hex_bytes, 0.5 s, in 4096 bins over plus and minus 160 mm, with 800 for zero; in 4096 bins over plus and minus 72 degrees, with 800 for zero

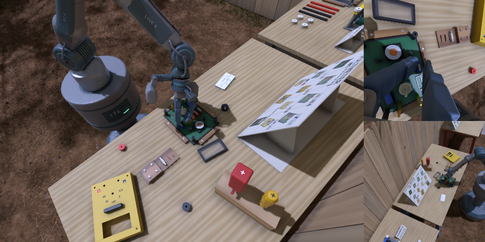R -89 629 412, -15 89 -42, -96 -24 -16, 17. Base. Camera 697, -11 84 54, 99 13 0

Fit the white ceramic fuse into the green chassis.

BB2B8BA9873F522CC6806800800800
